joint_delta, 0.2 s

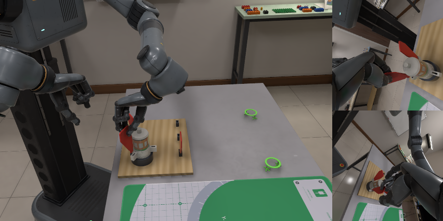R joints -19 95 -3 119 -45 50 71, 394 -234 1022, 31 16 -94, -19 98 10, 35, tips 16 11 123, 27 81 125, 6 43 75, -13 40 67. L joints 67 5 -59 57 106 -96 -131, 462 -147 919, -9 -41 -91, 99 -8 -7, 0, tips 17 -40 123, 24 -55 125, 6 -54 124, -14 -43 56. Torso joints 721. Camera 887 -680 1426, -40 73 -55, 89 46 -4

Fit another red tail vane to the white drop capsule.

R500500500500500500500499t500500500i500500500m500500500r500500500 L498499499498497502498500t502483493i499510496m500507496r500500500
